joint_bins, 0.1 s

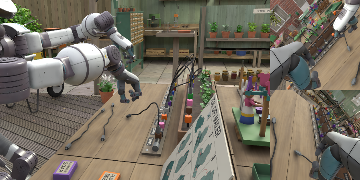R joints 124 29 -89 103 68 -58 17, 759 95 99, 16 -10 -98, 49 87 -1, 9, tips 24 37 133, 26 79 135, 9 54 93. L joints 133 77 -82 125 73 -75 34, 660 348 229, 3 14 -99, -97 24 0, 9, tips 24 -37 133, 26 -80 135, 8 -54 93. Torso joints 287. Base. Camera 1051 -1026 499, -23 93 -28, 97 23 -1

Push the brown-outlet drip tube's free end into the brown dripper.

126 125 127 125 126 130 127 21 128 128 128 128 128 128 128 128 128 127 138 130 125 136 133 122 21 128 128 128 128 128 128 128 128 128 128 128 128 128
